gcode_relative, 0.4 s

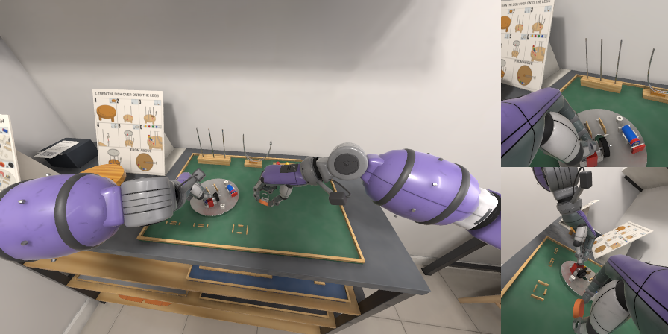R 484 -41 67, 5 28 -96, 31 91 28, 11, tips 14 29 124, 15 67 125, 6 43 68, -10 41 60. L 512 129 54, 29 -42 -86, -84 -55 -1, 0, tips 19 -41 123, 17 -51 124, 7 -45 63, -10 -43 56. Base. Head 0 39. Camera 185 0 425, 78 0 -63, 0 -100 0

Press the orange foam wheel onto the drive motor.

T1 G91 G1 X35.3 Y69.6 Z-1.0 A3.1 B25.3 C-15.8 S0.0
T1 M100 (thumb) 0.5 1.0 -0.1
T1 M100 (index) 0.6 -2.8 -0.6
T1 M100 (middle) 0.1 1.0 -2.7
T1 M100 (ring) 0.0 1.5 -1.7
T2 G91 G1 X0.0 Y0.0 Z0.0 A0.0 B0.0 C0.0 S0.2
T2 M100 (thumb) 0.9 -7.5 -2.7
T2 M100 (index) 0.6 7.9 -3.7
